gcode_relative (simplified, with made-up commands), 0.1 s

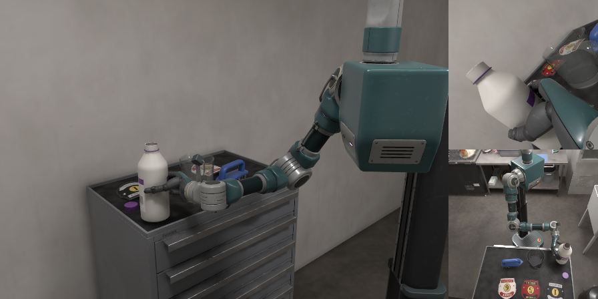R 622 -171 119, 99 0 -16, 0 -100 1, 77, tips 16 1 124, 20 93 125, 4 93 125, -13 94 121, -28 91 109. Camera 318 859 557, 8 -95 -30, -100 -8 -1

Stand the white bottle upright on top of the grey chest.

G91 G1 X0.1 Y0.1 Z-2.9 A0.0 B0.0 C0.0 S61.9
